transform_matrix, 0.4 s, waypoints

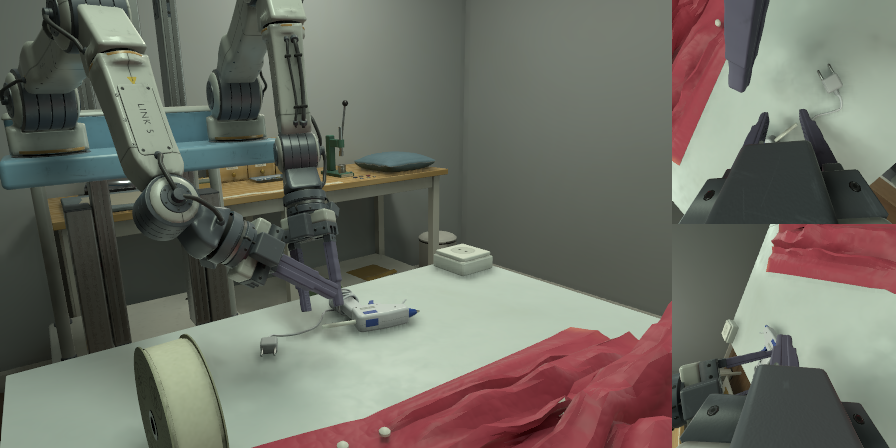R 793 108 991, 15 81 -57, 36 -58 -73, 0. L 733 129 949, 40 -9 -91, -74 -62 -27, 44. Camera 1362 -214 1242, -83 50 -23, 52 85 -4
right matrix: 0.920 0.363 0.146 0.793 0.101 -0.582 0.807 0.108 0.378 -0.728 -0.572 0.991; gripper: 0.000
left matrix: 0.538 -0.741 0.403 0.733 -0.782 -0.617 -0.090 0.129 0.315 -0.266 -0.911 0.949; gripper: 0.044

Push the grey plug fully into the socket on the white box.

right matrix: 0.920 0.363 0.147 0.793 0.101 -0.582 0.807 0.108 0.379 -0.728 -0.572 0.991
left matrix: 0.715 -0.486 0.502 0.699 -0.400 -0.874 -0.275 0.054 0.573 -0.004 -0.820 0.949
